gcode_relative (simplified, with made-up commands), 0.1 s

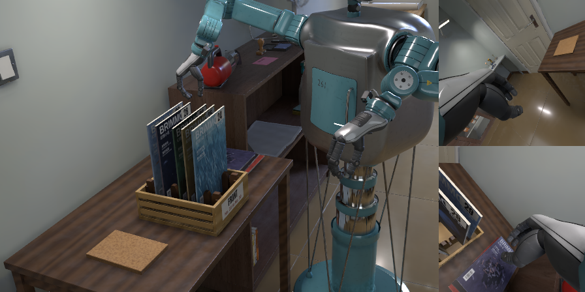R 449 -309 316, -13 14 -98, 67 -72 -19, 25, tips 15 27 124, 21 66 125, 4 67 125. L 436 382 313, 17 0 -99, -99 0 -17, 25, tips 15 -27 124, 22 -67 125, 4 -67 125. Base. Camera 1153 1123 842, -44 -80 -41, -86 51 -6

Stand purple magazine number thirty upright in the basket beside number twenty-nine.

T1 G91 G1 X-1.4 Y-17.1 Z-21.1 A1.5 B1.5 C-0.8 S24.8
T2 G91 G1 X0.0 Y0.0 Z0.0 A0.0 B0.0 C0.0 S24.6
